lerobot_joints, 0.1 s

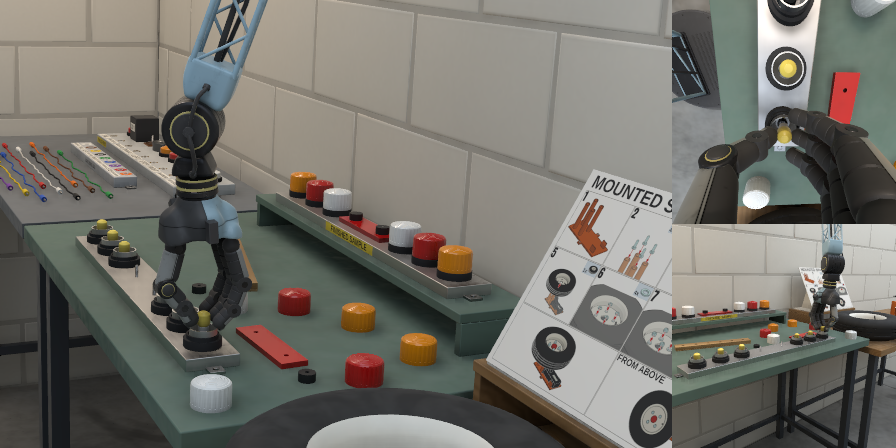R joints 40 76 4 123 3 -22 -27, 398 -224 926, 7 0 -100, 97 -25 7, 16, tips 0 -20 176, 30 14 177, 0 19 179, -30 14 177. Torso joints 933. Camera -478 -1518 1448, 64 73 -24, 76 -65 5
{"j1.pos": 39.6, "j2.pos": 76.2, "j3.pos": 3.9, "j4.pos": 122.7, "j5.pos": 3.4, "j6.pos": -22.4, "j7.pos": -27.4, "grip.pos": 10, "thumb_x.pos": 0.0, "thumb_y.pos": -20.0, "thumb_z.pos": 176.0, "index_x.pos": 30.3, "index_y.pos": 14.0, "index_z.pos": 177.1, "middle_x.pos": 0.0, "middle_y.pos": 18.9, "middle_z.pos": 178.6, "ring_x.pos": -30.3, "ring_y.pos": 14.2, "ring_z.pos": 177.1, "t1.pos": 933.3}

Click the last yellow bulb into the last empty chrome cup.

{"j1.pos": 39.7, "j2.pos": 76.7, "j3.pos": 4.0, "j4.pos": 122.4, "j5.pos": 3.6, "j6.pos": -22.5, "j7.pos": -27.8, "grip.pos": 0, "thumb_x.pos": 0.0, "thumb_y.pos": -17.0, "thumb_z.pos": 175.0, "index_x.pos": 30.3, "index_y.pos": 13.7, "index_z.pos": 177.2, "middle_x.pos": 0.0, "middle_y.pos": 13.3, "middle_z.pos": 176.8, "ring_x.pos": -30.3, "ring_y.pos": 13.5, "ring_z.pos": 177.2, "t1.pos": 933.3}
